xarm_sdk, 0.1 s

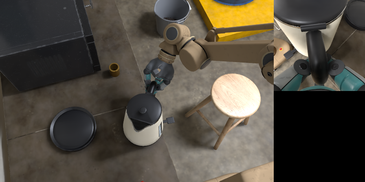R 531 329 1006, -47 53 -70, 87 38 -30, 33, tips 0 -7 117, 8 5 119, -55 32 121. Camera 139 506 1890, 41 -13 -90, -29 -96 0
arm.set_servo_cartesian([531.1, 329.4, 1006.2, -156.6, -40.0, 97.8])
arm.set_gripper_position(210)
arm.move_thumb(0.0, -6.8, 117.2)
arm.move_index(8.5, 4.9, 119.2)
arm.move_middle(-55.4, 32.0, 121.0)

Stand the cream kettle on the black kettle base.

arm.set_servo_cartesian([530.4, 329.3, 1008.4, -155.2, -41.1, 97.0])
arm.set_gripper_position(114)
arm.move_thumb(0.0, 11.2, 101.2)
arm.move_index(-15.4, -8.8, 92.6)
arm.move_middle(-25.0, 14.8, 116.9)
